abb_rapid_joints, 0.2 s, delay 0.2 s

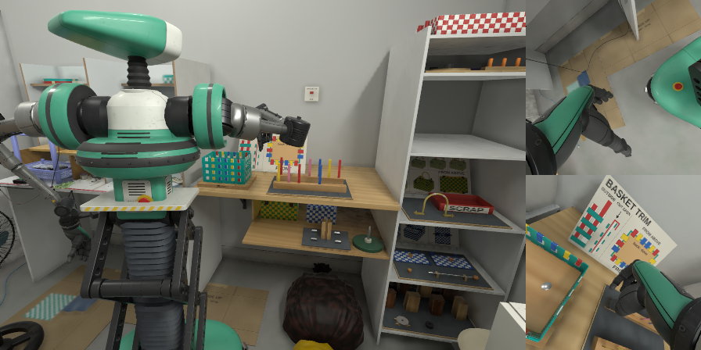R joints 63 63 -52 96 52 -70 42, 586 -362 990, 2 0 -100, 97 -23 2, 7, tips 15 31 124, 16 62 125, 6 43 74, -10 40 66, -21 39 60. L joints 57 83 -125 113 -159 30 -105, 146 365 639, -50 1 -87, -87 0 50, 96, tips 15 12 123, 21 -106 124, 4 -106 125, -13 -107 122, -28 -104 102. Torso joints 280. Base. Camera -808 -331 1281, 95 -3 -30, -3 -100 0
T_ROB_R: MoveAbsJ [63.3,63.4,-52.4,95.6,52.3,-70.4,42.3], vmax, fine, tool0;
T_ROB_R: g_MoveTo 6.7;
T_ROB_R: Set_thumb [15.1,31.0,124.0];
T_ROB_R: Set_index [15.8,61.8,125.0];
T_ROB_R: Set_middle [6.1,43.5,73.8];
T_ROB_R: Set_ring [-9.7,40.4,65.9];
T_ROB_R: Set_little [-21.0,38.8,59.6];
T_ROB_L: MoveAbsJ [57.3,83.4,-124.9,113.3,-158.7,30.3,-105.5], vmax, fine, tool0;
T_ROB_L: g_MoveTo 96.0;
T_ROB_L: Set_thumb [15.1,12.0,123.1];
T_ROB_L: Set_index [21.1,-105.7,124.2];
T_ROB_L: Set_middle [4.0,-106.2,125.3];
T_ROB_L: Set_ring [-12.5,-106.9,121.6];
T_ROB_L: Set_little [-28.1,-104.4,102.2];
Set_torso [279.6];
Set_base [0.0,0.0,0.0];

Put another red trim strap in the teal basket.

T_ROB_R: MoveAbsJ [65.1,65.0,-52.7,80.2,60.9,-62.9,25.4], vmax, fine, tool0;
T_ROB_R: Set_thumb [15.2,30.9,124.0];
T_ROB_R: Set_index [15.7,61.3,124.9];
T_ROB_R: Set_middle [6.0,43.5,74.0];
T_ROB_R: Set_little [-20.7,38.7,59.6];
T_ROB_L: MoveAbsJ [57.5,83.7,-124.9,113.5,-158.6,30.4,-105.8], vmax, fine, tool0;
Set_torso [278.3];
